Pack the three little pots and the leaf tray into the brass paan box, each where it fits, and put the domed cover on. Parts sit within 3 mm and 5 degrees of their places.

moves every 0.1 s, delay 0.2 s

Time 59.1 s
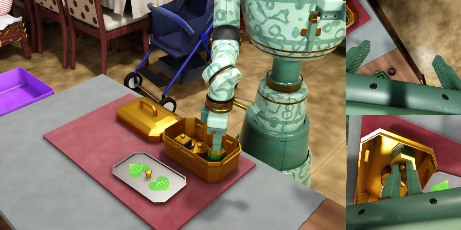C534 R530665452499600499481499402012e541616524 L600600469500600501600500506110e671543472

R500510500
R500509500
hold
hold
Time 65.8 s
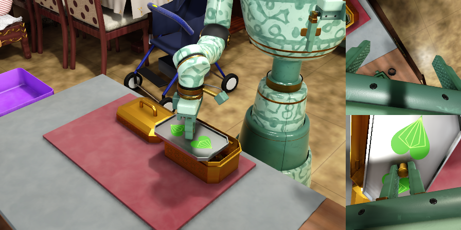C534 R513659461499600501477501403017e534617529 L600600469500600501600500506110e671543472

R514500506
R525501511
R520503510
R509505504
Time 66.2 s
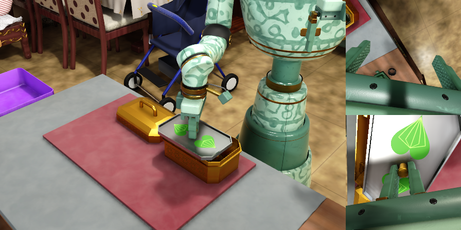C534 R517660463500600501477501403017e535617530 L600600469501600501600499506110e671543472

R502509501
R500512500
R501512501
R501509501
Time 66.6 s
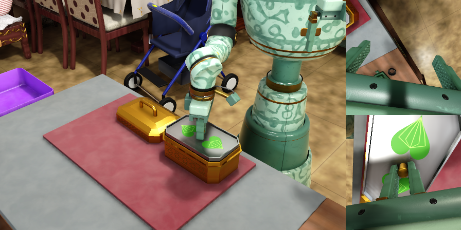C534 R521663465500600501477501403017e540618533 L600600469501600501600499506110e671543472

R500505501
R500501500
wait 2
R500499500
hold
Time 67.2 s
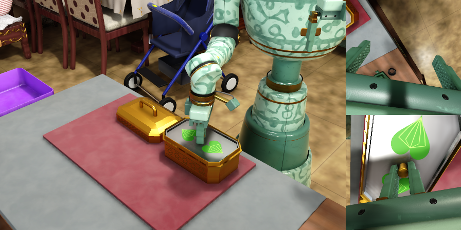C534 R521666465500600501477501403017e542618533 L600600469500600501600500506110e671543472

hold
hold
R500500500500500500513
hold
hold
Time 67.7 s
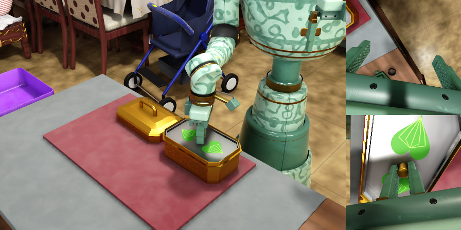C534 R521666465500600501477501403017e542618533 L600600469500600501600500506110e672543472

hold
R500496501
R500488501
R497478504500501500506
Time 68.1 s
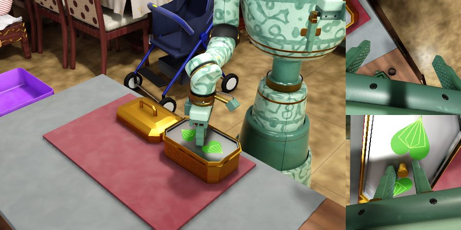C534 R521666465500600501477501403030e542618533 L600600469500600501600500506110e672543472

R491469511500504500500
R484467519500508500500
R477476528501511500500
R471486534501512500500
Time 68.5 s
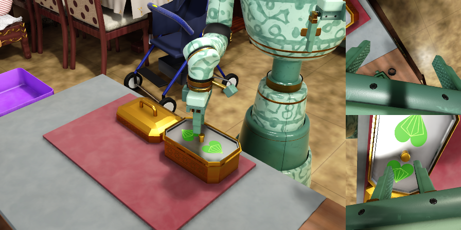C534 R518655468499600500473500404036e536618535 L600600469500600501600500506110e671543472

R469495536500513500500
R468501537500513500500
R468505538501513500500
R469507538501513500500
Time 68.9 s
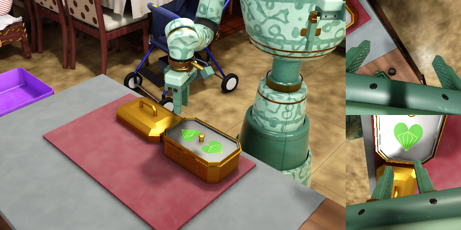C534 R505650482499600500455500411036e527618546 L600600469500600501600500506110e672543472

R469508537500513500500
R470509536500512501500
R471510535501512501500e511500507
R474511531501511501500
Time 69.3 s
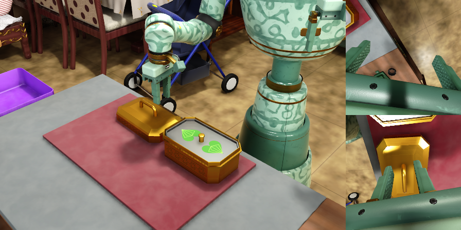C534 R491653499500600500438500421036e530617555 L600600469500600501600500506110e672543472

R482511522500507500500
R490509513500504500500
R496505505
hold
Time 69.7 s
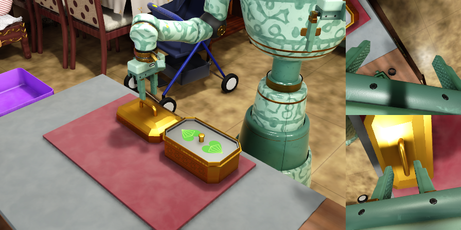C534 R481658510500600500428500430036e534617557 L600600469500600501600500506110e672543472

hold
hold
hold
R500510500
R501521500500501501500
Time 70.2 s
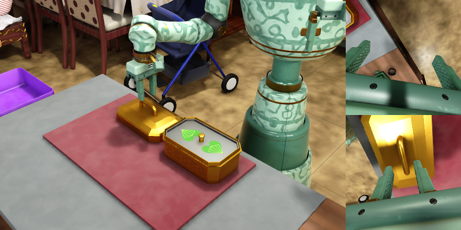C534 R481659511500600501428500431036e535617557 L600600469500600501600500506110e671543472

R501521499
R501516499500500500490
R501511499
R501506500
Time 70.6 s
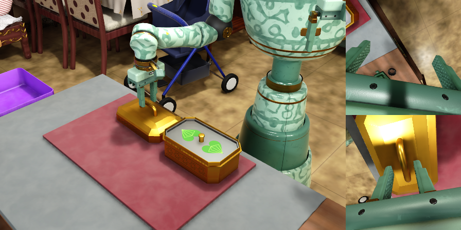C534 R481666511499600501427500431036e539618554 L600600469500600501600500506110e671543472

hold
hold
R499499500500500500474
hold
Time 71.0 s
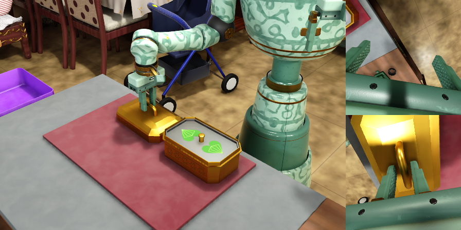C534 R481669511499600501427500431026e540618552 L600600469500600501600500506110e671543472

hold
hold
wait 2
R500490501
R500478501
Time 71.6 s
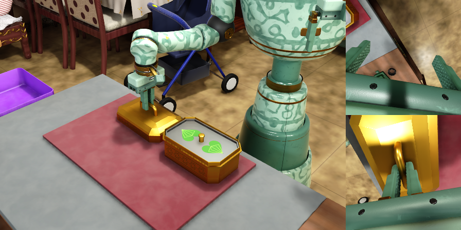C534 R481669511500600501427500431012e540618552 L600600469500600501600500506110e671543472

R500464500
R501453499
R509452492
R518456484500499500500
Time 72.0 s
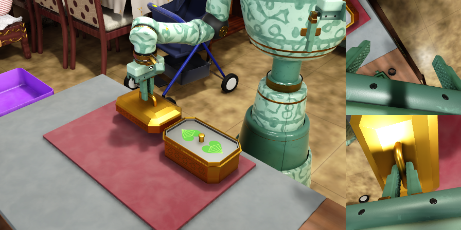C534 R481657511499600501427500431012e536618556 L600600469500600501600499506110e671543472

R529469476e465489510
R538480469499499500500e471492499
R541489467499499499500e477496489
R542495466500498499500e481498481
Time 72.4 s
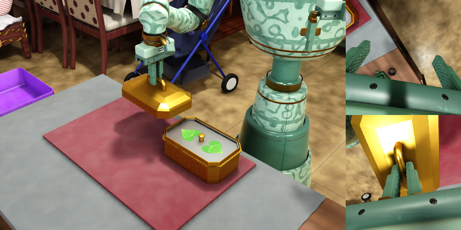C534 R491641502498600501428500431012e520613564 L600600469501600501600499506110e671543472

R542499466e486500475
R542501466499499499500e493502471
R542503466499499499500e501504467
R539504469e505504468
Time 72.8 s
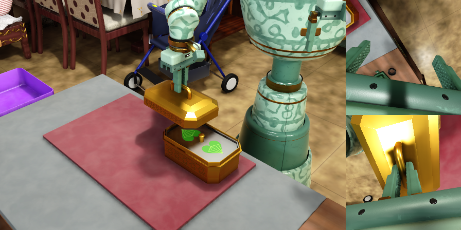C534 R509641488498600501429500429012e511612556 L600600469501600501600499506110e671543472

R530506476500499499500e509504476
R519507484e513505485
R510504492e510504493
R504500498499500500500e504501498
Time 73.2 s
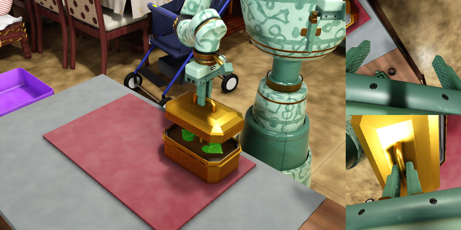C534 R524644476499600501430500428012e513614543 L600600469501600501600499506110e671543472

hold
hold
R494500487501500499500
R488501475502500498500
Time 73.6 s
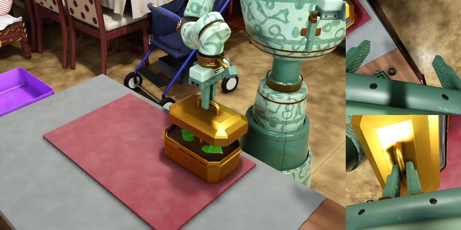C534 R525644475499600501430500428012e516615542 L600600469500600501600499506110e671543472

R488502476
R492503484
R497506493
R500510499
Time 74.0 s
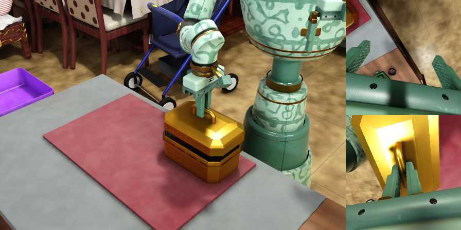C534 R521646466501600503430503428012e516614534 L600600468501600501600499506110e672543472

R500511501
R500510501
R500508501
R500506500
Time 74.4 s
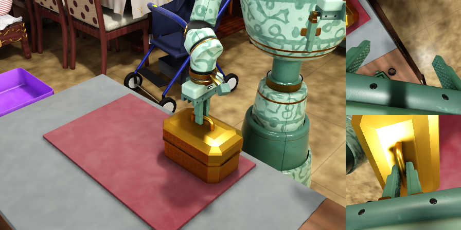C534 R521651465501600503430502428012e522615533 L600600469500600501600499506110e671543472

R501503501
R500500501
hold
hold
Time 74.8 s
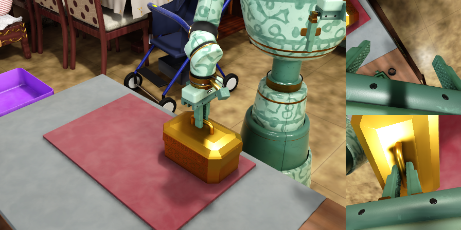C534 R521653465501600502430502428012e525616534 L600600469500600501600500506110e671543472

R500499500
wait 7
R500500500500500500515
hold
hold
hold
R500497501
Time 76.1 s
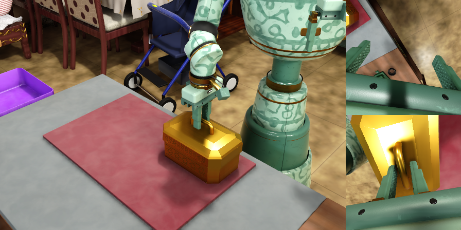C534 R521653465501600502430502428026e525616534 L600600469500600501600500506110e671543472

R500487501
R499476500500500500540
R494465497500500500540
R486460493500500500540
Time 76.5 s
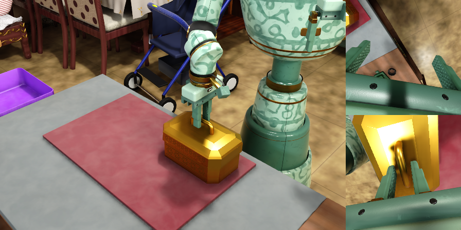C534 R521651465501600502430502428027e522616533 L600600469500600501600500506110e671543472

R473468487500500499540
R462480481500500499515
R457490479
R458496480
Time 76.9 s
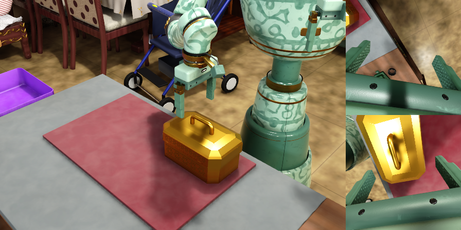C534 R514636462501600502430502428106e505608527 L600600469500600501600500506110e671543472

R466499484
R477499489
R489499494
R497500499
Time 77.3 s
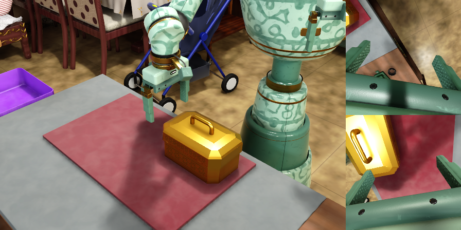C534 R497634453502600503430503429110e502603519 L600600469500600501600500506110e672543472

hold
hold
hold
hold
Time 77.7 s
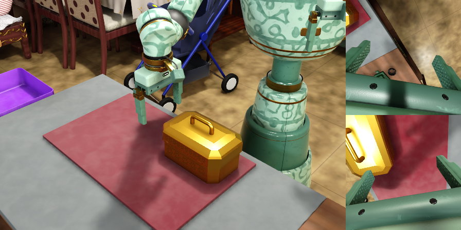C534 R494634452501600502430502429110e502603518 L600600469500600501600500506110e671543472

hold
hold
hold
hold
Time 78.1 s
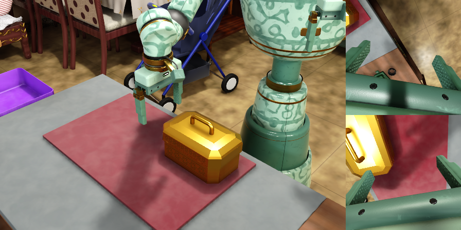C534 R494634452501600502430502429110e502603518 L600600469500600501600500506110e671543472

hold
hold
hold
hold
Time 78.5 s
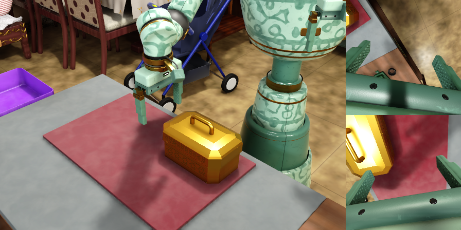C534 R494634452501600502430502429110e502603518 L600600469500600501600500506110e671543472

done
